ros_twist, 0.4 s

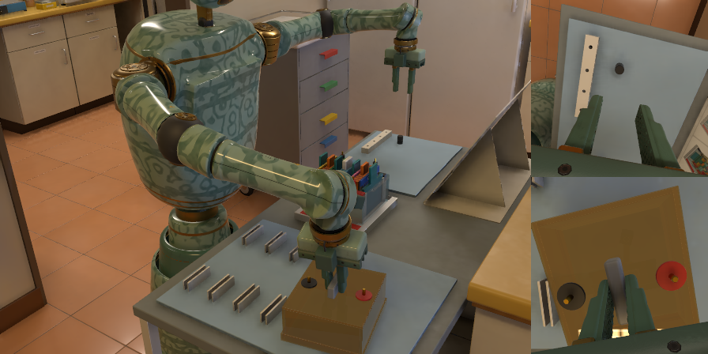R 640 -334 97, -3 21 -98, 98 17 0, 14. L 406 533 190, 0 0 -100, 100 -2 0, 36. Base. Camera 1043 -1094 725, -53 73 -43, 82 57 -5

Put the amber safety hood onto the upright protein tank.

right_twist: {linear: {x: -0.005, y: 0.007, z: 0.068}, angular: {x: 0.00, y: 0.01, z: -0.02}}
right_gripper: {position: 0.000}
left_twist: {linear: {x: 0.000, y: 0.000, z: 0.000}, angular: {x: 0.00, y: 0.00, z: 0.00}}
left_gripper: {position: 0.036}
cmd_vel: {linear: {x: 0.000, y: 0.000}, angular: {z: 0.000}}
